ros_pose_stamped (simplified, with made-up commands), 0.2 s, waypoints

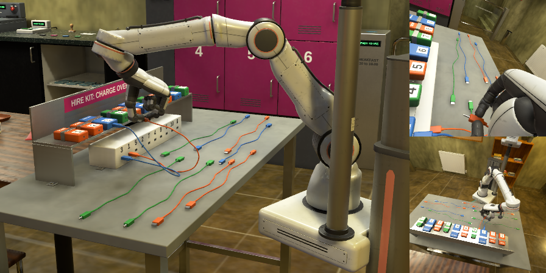R 546 295 970, 18 -3 -98, -13 -99 1, 0, tips 23 52 154, 26 80 157, 9 64 89, -14 62 79, -31 60 72. Base. Camera -793 1290 1401, 71 -65 -28, -68 -73 0
pose: {position: {x: 0.5465, y: 0.2951, z: 0.9702}, orientation: {x: 0.993, y: -0.065, z: 0.093, w: 0.011}}
gripper: {position: 0.0000}
thumb: {thumb_x: 0.0233, thumb_y: 0.0522, thumb_z: 0.1544}
index: {index_x: 0.0257, index_y: 0.0804, index_z: 0.1573}
middle: {middle_x: 0.0094, middle_y: 0.0641, middle_z: 0.0887}
ring: {ring_x: -0.0141, ring_y: 0.0615, ring_z: 0.0792}
little: {little_x: -0.0311, little_y: 0.0600, little_z: 0.0718}
base: {forward: 0.0000, left: 0.0000, turn_left: 0.000}

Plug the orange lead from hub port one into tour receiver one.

pose: {position: {x: 0.5288, y: 0.3524, z: 0.9755}, orientation: {x: 0.995, y: 0.037, z: 0.092, w: -0.002}}
gripper: {position: 0.0003}
thumb: {thumb_x: 0.0282, thumb_y: 0.0777, thumb_z: 0.1403}
index: {index_x: 0.0313, index_y: 0.0553, index_z: 0.1410}
middle: {middle_x: 0.0094, middle_y: 0.0641, middle_z: 0.0888}
ring: {ring_x: -0.0150, ring_y: 0.0622, ring_z: 0.0789}
little: {little_x: -0.0304, little_y: 0.0600, little_z: 0.0721}
